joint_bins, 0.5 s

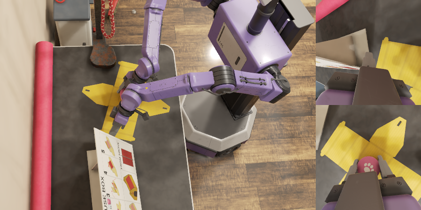R joints 117 17 55 94 -82 -57 89, 609 -34 41, 53 8 -85, 13 -99 -1, 55. L joints 123 -13 13 56 -22 -55 11, 724 117 87, 50 23 -84, -52 -69 -50, 0. Torso joints 589. Base. Camera 947 646 1654, -26 -33 -91, -90 42 10

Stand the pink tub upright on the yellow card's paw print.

123 125 125 126 121 133 131 143 128 128 128 128 128 128 128 0 128 128 128 128
